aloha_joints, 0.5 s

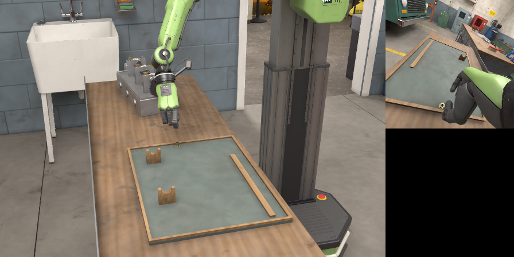R joints -56 94 66 23 110, 354 -626 942, -2 17 -99, 97 -23 -6, 13, tips 17 27 106, 17 67 107, 6 44 74, -10 40 66. Torso joints 807. Base. Camera 1665 -862 1562, -88 19 -43, 22 98 -1
[-0.969, 1.637, 1.160, 0.406, 1.929, 0.13, 0.017, 0.027, 0.106, 0.017, 0.067, 0.107, 0.006, 0.044, 0.074, -0.010, 0.040, 0.066, 0.807, 0.000, 0.000, 0.000]

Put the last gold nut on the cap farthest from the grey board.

[-0.968, 1.643, 1.142, 0.435, 1.935, 0.14, 0.017, 0.027, 0.106, 0.017, 0.067, 0.107, 0.006, 0.044, 0.074, -0.010, 0.040, 0.066, 0.759, 0.000, 0.000, 0.000]
